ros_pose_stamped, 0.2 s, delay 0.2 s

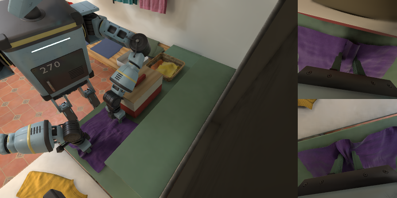R 426 -144 13, 0 1 -100, -99 -13 0, 28. L 400 86 13, 0 -1 -100, 99 15 0, 29. Base. Camera 872 -122 817, -44 45 -78, 70 71 1
right_pose: {position: {x: 0.4264, y: -0.1442, z: 0.0131}, orientation: {x: -0.752, y: 0.659, z: 0.002, w: 0.002}}
right_gripper: {position: 0.0278}
left_pose: {position: {x: 0.4002, y: 0.0861, z: 0.0131}, orientation: {x: 0.654, y: 0.757, z: -0.002, w: 0.004}}
left_gripper: {position: 0.0294}
base: {forward: 0.0000, left: 0.0000, turn_left: 0.000}

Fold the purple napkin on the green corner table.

right_pose: {position: {x: 0.4271, y: -0.1447, z: 0.0101}, orientation: {x: -0.752, y: 0.659, z: 0.002, w: 0.002}}
right_gripper: {position: 0.0220}
left_pose: {position: {x: 0.4003, y: 0.0871, z: 0.0092}, orientation: {x: 0.654, y: 0.757, z: -0.005, w: 0.000}}
left_gripper: {position: 0.0209}
base: {forward: 0.0000, left: -0.0001, turn_left: 0.000}
